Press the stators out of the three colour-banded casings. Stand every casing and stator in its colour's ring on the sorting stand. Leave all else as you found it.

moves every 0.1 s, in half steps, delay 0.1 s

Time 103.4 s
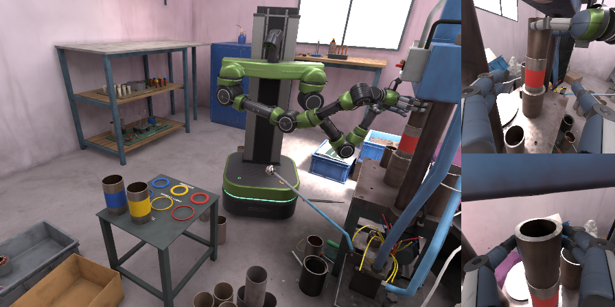C526 R691564510587508451450500413062t500462644i512541646m488541646e574605565 L691586553501507400400500499109t500564645i512437647m488438647e671659609

R498508501500500500500
R500526500501500502500
R500546500
R498554501t500535490
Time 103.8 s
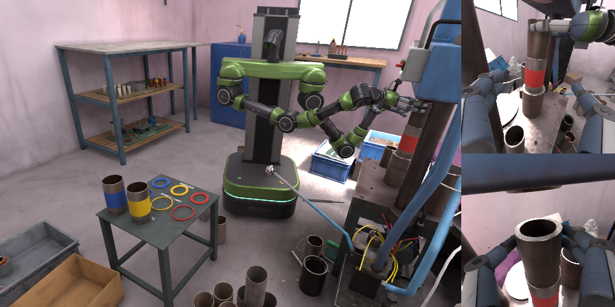C526 R692566510587509451451500413062t500462644i512541646m488541646e574606565 L691586553501507400400500499109t500564645i512437647m488438647e671659609

R498550504
R498540504
R498528504
R497524502498500501500t500527494i500476496m500476496
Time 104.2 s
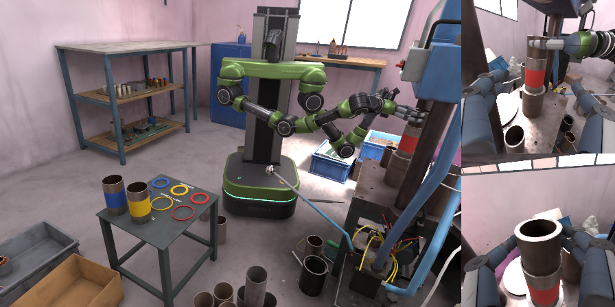C526 R692575510586510451450500413062t500462645i512541646m488540646e573612565 L691586553501507400400500499109t500564645i512437647m488438647e671659609

Rt500509499i500492499m500492499
R497504502t500499500i500501500m500501500
R497498502500500500500t500498500i500502500m500502500
Rt500497500i500503500m500503500
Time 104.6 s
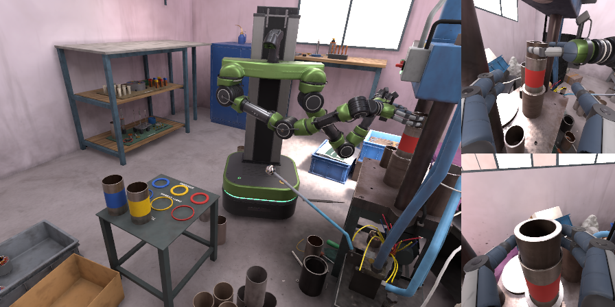C526 R692578510586510451450499413064t500460645i512541646m488541646e573614566 L691586553501507400400500499109t500564645i512437647m488438647e671659609

Rt500497500i500504500m500504500
Rt500494500i500505500m500505500
Ri500502500m500502500
hold
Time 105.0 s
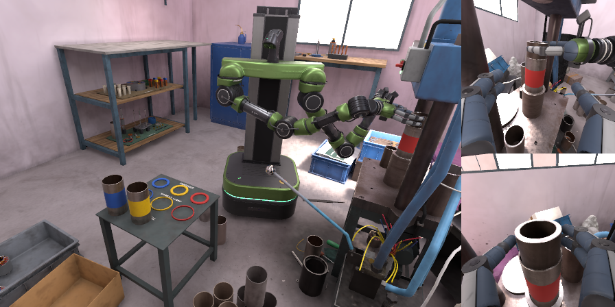C526 R692578510586510451450500413072t500456645i512545646m488545647e573614566 L691586553501507400400500499109t500564645i512437647m488438647e671659609

Rt500499501
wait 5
R499498503
R501500502
hold
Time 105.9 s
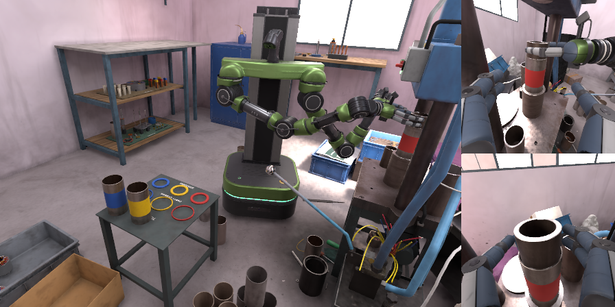C526 R692579510586510451450500413076t500453646i512546646m488546646e573614566 L691586553501507400400500499109t500564645i512437647m488438647e671659609

hold
hold
L480512484502504499500t500495500i500503500m500504500
L461528463503508501500t500488500i500511500m500512500
L433550434505514504500
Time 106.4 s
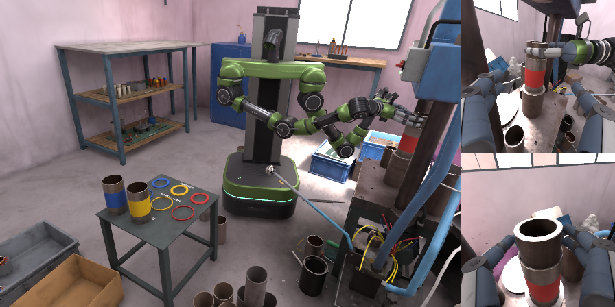C526 R692579510586510451451500413076t500453646i512546646m488546646e573614566 L691586553501507400400500499108t500563645i512438647m488438647e671659609

L412564416507518507500t500495500i500509500m500504500
L396572405507520512500t500497500m500503500
L386576401510522515500t500496500m500503500
L380576403511522517500t500488500i500506500m500509500
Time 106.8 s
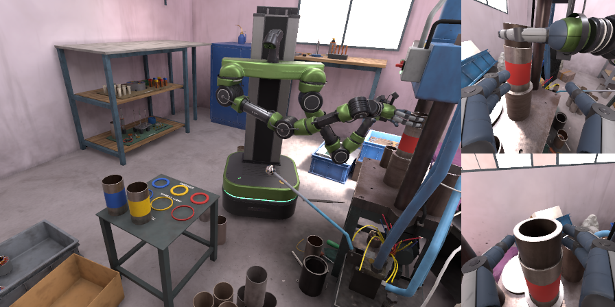C526 R692579510586510451450500413076t500453646i512546646m488546646e573614566 L678595541492510401400496508088t500553645i512448647m488447647e661666601

L378576407513522520500t500496500i500502500m500502500
L377576412517522523500t500502500i500500499m500499500
L374578416519520526500i500498500
L373582421524520527500
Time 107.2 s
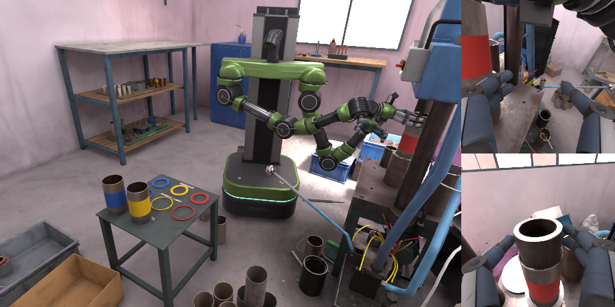C526 R692579510586510451450500413076t500453646i512546646m488546646e573614566 L659608526479515403403485519078t500547645i512451647m488452647e645674594

L372586427528518530500i500499500
L372592434533514531500
L373598440536512532500
L377604447540508529500
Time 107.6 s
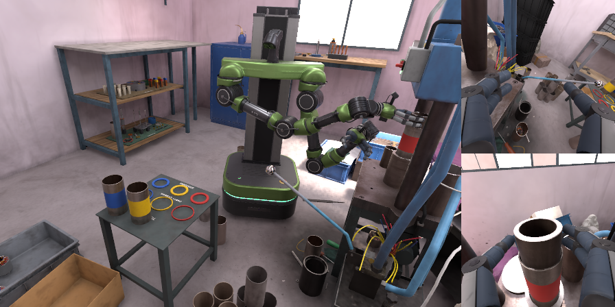C526 R692579510586510451450500413076t500453646i512546646m488546646e573614566 L638622514466525409409467525084t500551645i512450647m488450647e628679593

L383612453546506528500
L390620460549502526500
L396630466554498525500
L408638473556494522500
